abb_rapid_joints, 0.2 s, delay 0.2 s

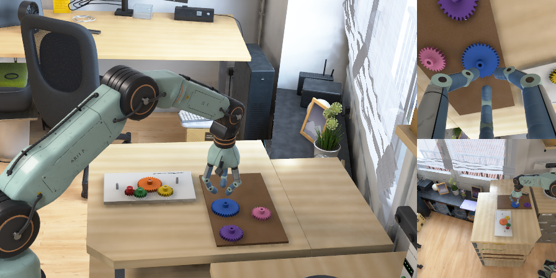R joints 23 51 66 2 57 -97, 597 -255 79, 3 -2 -100, 29 96 -1, 27, tips 0 -21 147, 19 11 146, -18 11 146. Torso joints 321. Base. Camera -734 -706 1042, 81 31 -50, 38 -92 6
MoveAbsJ [23.0,51.3,65.7,1.6,57.3,-97.2], vmax, fine, tool0;
g_MoveTo 27.3;
Set_thumb [0.0,-21.4,146.9];
Set_index [19.1,11.0,146.3];
Set_middle [-18.5,10.9,146.4];
Set_torso [321.3];
Set_base [0.0,0.0,0.0];

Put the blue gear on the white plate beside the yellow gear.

MoveAbsJ [24.0,54.1,64.0,1.4,55.8,-98.8], vmax, fine, tool0;
g_MoveTo 27.5;
Set_index [19.3,11.0,146.3];
Set_middle [-17.8,10.8,146.5];
Set_base [0.0,0.2,0.0];
